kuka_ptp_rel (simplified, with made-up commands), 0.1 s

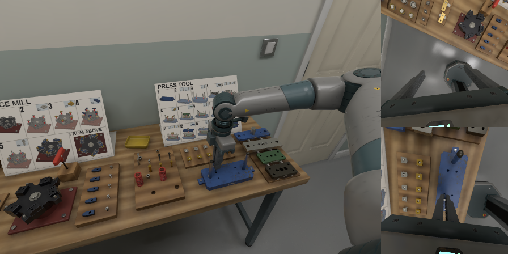R joints 99 57 -110 120 -92 77 -20, 513 -309 890, 0 0 -100, -99 14 0, 6. L joints 110 76 -77 128 -65 111 -98, 391 402 1125, -1 0 -100, 41 -91 0, 128. Torso joints 682. Base. Camera 134 -34 1421, 73 -31 -61, -39 -92 0

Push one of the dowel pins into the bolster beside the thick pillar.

R: PTP_REL {A1 -0.24, A2 -0.07, A3 -0.05, A4 -0.04, A5 -0.23, A6 -0.17, A7 0.08}
R: GRIP(0.1)
